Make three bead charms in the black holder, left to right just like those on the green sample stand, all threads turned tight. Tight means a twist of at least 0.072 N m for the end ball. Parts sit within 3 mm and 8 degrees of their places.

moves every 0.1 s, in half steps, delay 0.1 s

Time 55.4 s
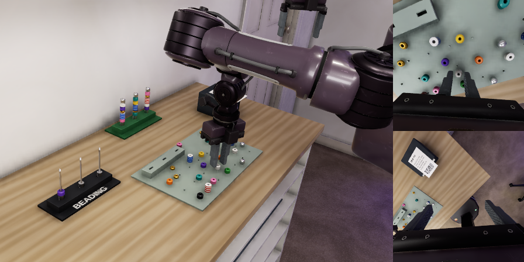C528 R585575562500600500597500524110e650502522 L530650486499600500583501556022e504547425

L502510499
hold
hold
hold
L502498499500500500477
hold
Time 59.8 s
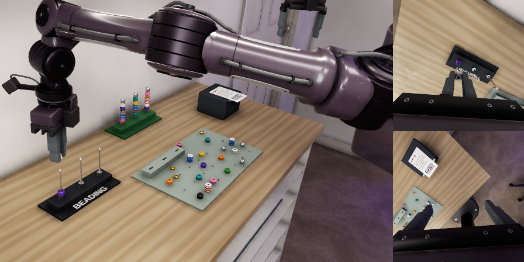C528 R585575562500600500597500524110e650502522 L438623435500600500518500598014e499541395

L506532498
L503532498
L504542499e498512516
L504548499e497516514
L504546499
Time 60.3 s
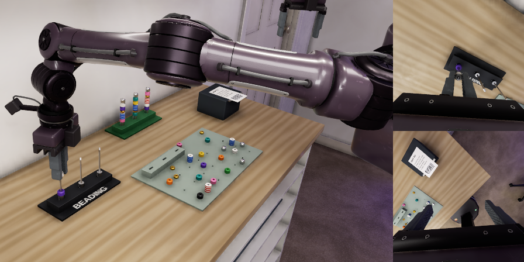C528 R585575562500600500597500524110e650502522 L438634435500600500519500598014e498545395

L503538498
L504526499
L504514499
L504504499
hold
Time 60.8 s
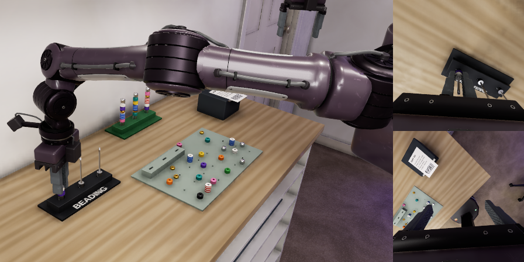C528 R585575562500600500597500524110e651502522 L438643435500600500518500598014e498549396

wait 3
L503498498500500500510
L503498498500500500508
hold
hold
L504498499
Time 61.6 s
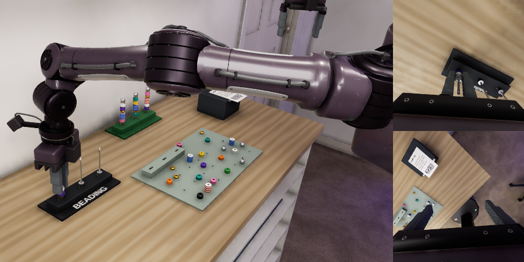C528 R585575562500600500597500524110e650502522 L438643435500600500518500598021e498549396

hold
hold
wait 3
L507496500
hold
hold
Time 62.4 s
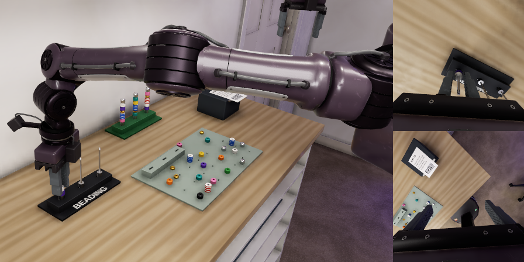C528 R585575562500600500597500524110e650502522 L438643435500600500518500598022e498549396

hold
L504464499
L506428498
L514408503501504502500
L530408506500508500500
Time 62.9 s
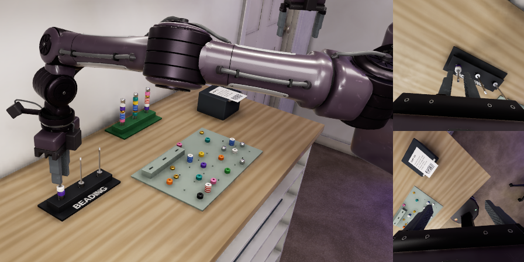C528 R585575562500600500597500524110e650502522 L439633435500600500519500598022e498546394

L560444515500518500500e506472470
L591488526498528501500e507488460
L604514530499532498500e506502465
L605520531499534498500
L605522531500534500500
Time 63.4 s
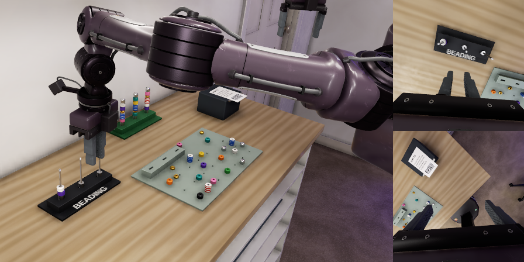C528 R585575562500600500597500524110e650502522 L459625441500600500541500591022e500540382

L604524530502532499500
L604522530502532499500
L604522530500534500500e497498514
L604522530499534498500e495494525
L605522531499534498500e493496529
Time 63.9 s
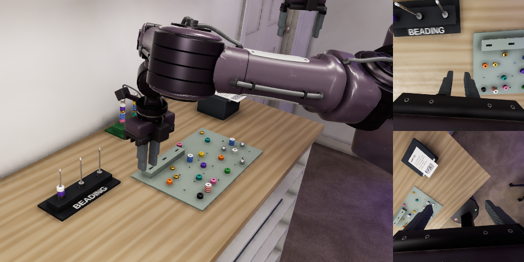C528 R585575562500600500597500524110e650502522 L487632449499600500568501574022e501542379

L605524531502534499500e493500540
L602522531502532499500
L597520527500530500500
L589520525500528500500
L568524520500522500500
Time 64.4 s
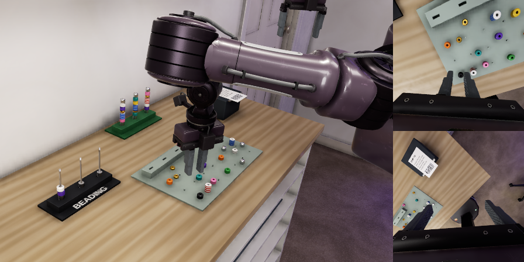C528 R585575562500600500597500524110e650502522 L514638457499600500587501550022e499542389

L547526512501516497500
L525522505
L507518500
L501510497501500502500
hold
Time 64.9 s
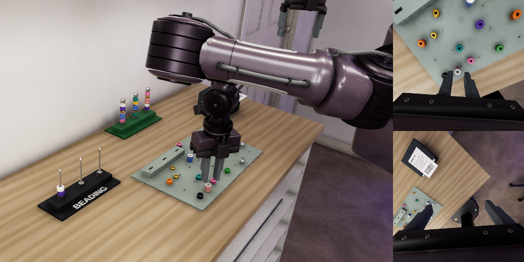C528 R585575562500600500597500524110e650502522 L523645460500600500591500541022e498544397

L502498499500500500500
hold
hold
hold
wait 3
L502516499e499500510
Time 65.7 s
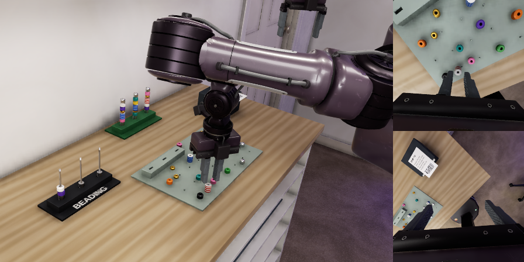C528 R585575562500600500597500524110e650502522 L523645460500600500591500541022e498545398

L502532499
L500530500
L500520500
L503510498
L503502498
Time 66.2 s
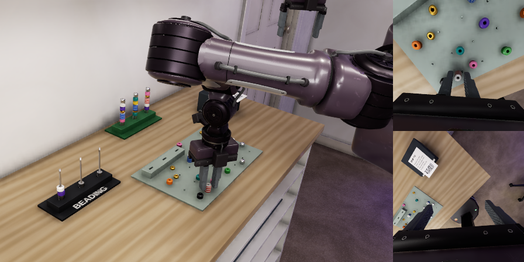C528 R585575562500600500597500524110e650502522 L522651460500600500591500541022e498546400

hold
hold
hold
hold
L499500498
hold
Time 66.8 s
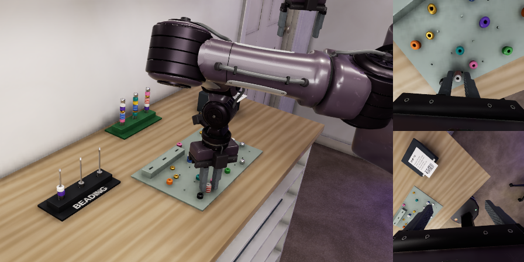C528 R585575562500600500597500524110e650502522 L523651460500600500591500541022e498547400

hold
hold
L502498499500500500477
hold
hold
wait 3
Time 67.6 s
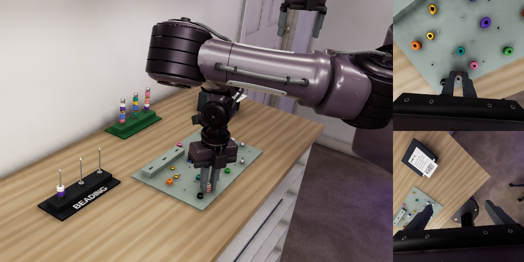C528 R585575562500600500597500524110e650502522 L522651460500600500591500541015e498547400

hold
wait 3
L499466498
L489436495500496500500
L458434484500486500500
L426446475500476500500e506484451
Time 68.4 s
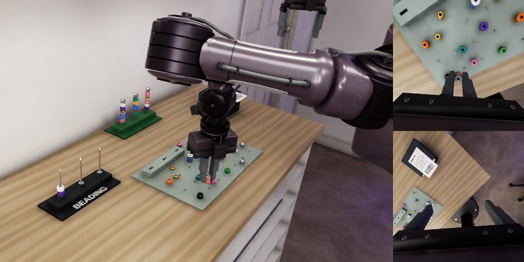C528 R585575562500600500597500524110e650502522 L520643459500600500590500543015e498544396

L408460470500468500500e507490452
L402470469500466500500e507496460
L400472468498468501500e505500468
L401470470498468501500e504498478
L402472469500466500500e504494488
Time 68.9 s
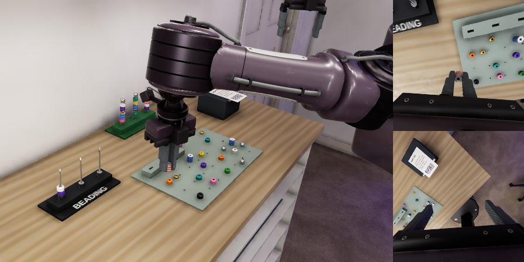C528 R585575562500600500597500524110e650502522 L493633451500600500573500568015e500542382

L402472469499466503500
L402470469499466503500
L402472469498466501500
L401472470500468500500
L402472472501468502500
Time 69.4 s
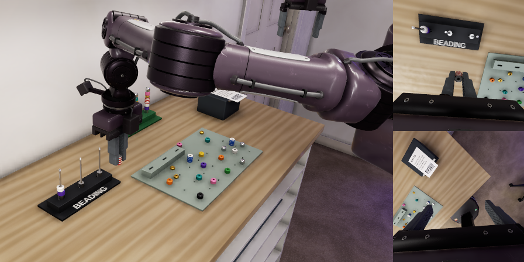C528 R585575562500600500597500524110e650502522 L465626443501600500548500588015e501541380

L406472471499468503500
L415472473498470501500e494486557
L430478477498476501500
L448484484499482503500
L471498488499488503500
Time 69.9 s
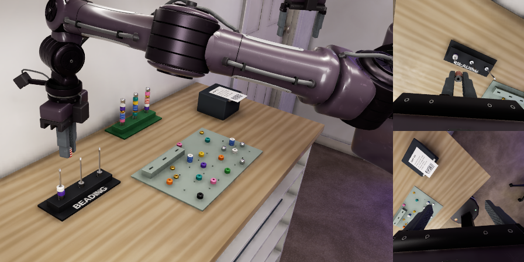C528 R585575562500600500597500524110e650502522 L441619436501600500522500597015e499539391

L488506493
L499506498
hold
hold
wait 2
L506498498
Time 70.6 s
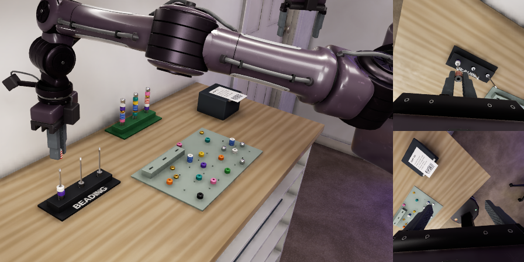C528 R585575562500600500597500524110e651502522 L438620435500600500519500598015e499540394

L508496497
hold
hold
L504498499
hold
L504508499
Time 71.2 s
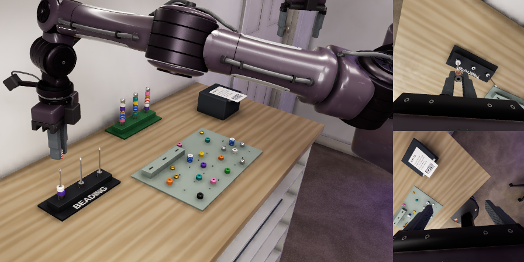C528 R585575562500600500597500524110e651502522 L438620435500600500519500598015e499540394

L505524497
L505532497
L503528498
L504528499
L504534499
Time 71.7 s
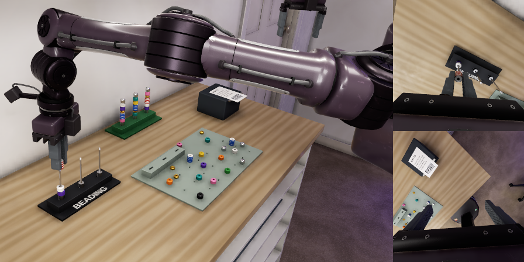C528 R585575562500600500597500524110e651502522 L438627435500600500519500598015e499542394

L504538499
L504538499
L504532499
L504522499
L504512499
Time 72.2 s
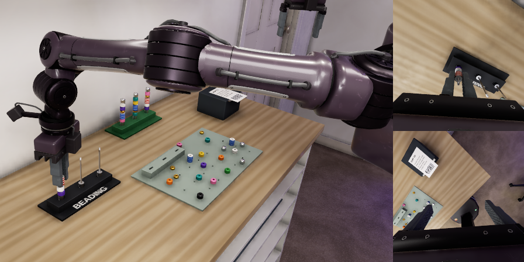C528 R585575562500600500597500524110e651502522 L438638435500600500519500598015e498547395

hold
hold
hold
hold
L504500499500500500510
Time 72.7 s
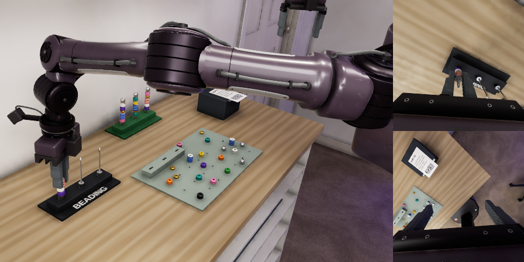C528 R585575562500600500597500524110e650502522 L438639435500600500519500598015e498548395

L504500499500500500508
hold
hold
hold
hold
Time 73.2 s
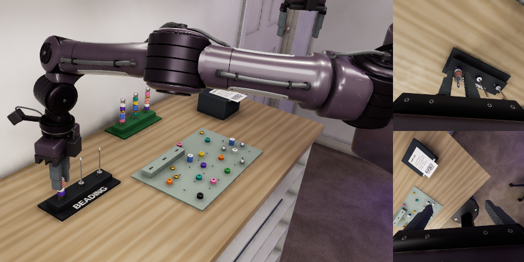C528 R585575562500600500597500524110e650502522 L438639435500600500519500598023e498548395

hold
hold
L503496498
L503490498
L504464499
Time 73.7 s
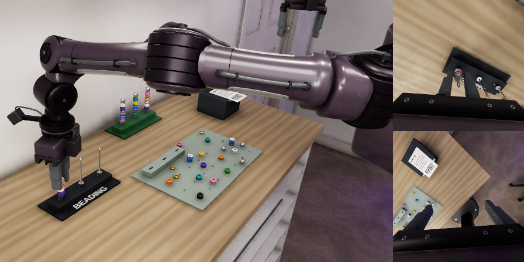C528 R585575562500600500597500524110e651502522 L438639435500600500519500598023e498548395

L506432501e503466505
L518412509500502500500e504460502
L533412521500506500500e505466497
L559450538500514500500e502478496
L579492553499520498500
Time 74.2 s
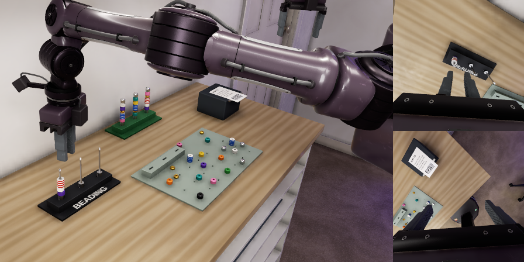C528 R585575562500600500597500524110e651502522 L443620438499600501522500597023e499540392

L585518563499522498500
L585530563500522500500
L587534562500520500500
L586532561500520500500e497506528
L586530561500522500500e498502540
